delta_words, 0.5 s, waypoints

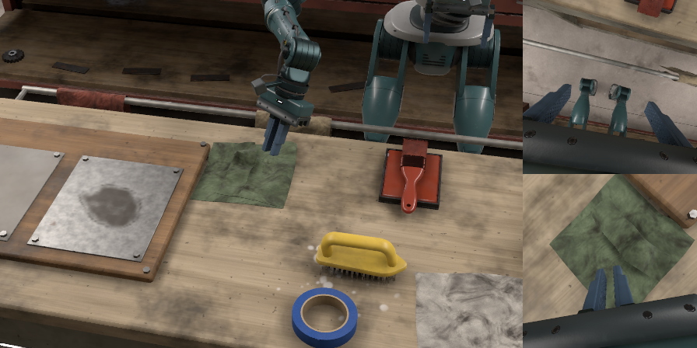R -2 992 1223, -31 89 -32, -72 0 69, 12. L 398 845 1403, 0 100 0, -98 0 22, 110. Camera 1902, -2 66 75, 100 2 0

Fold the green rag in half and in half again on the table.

R left 4 down 6 tipaway 2 ccw 20 tipright 1 L right 0
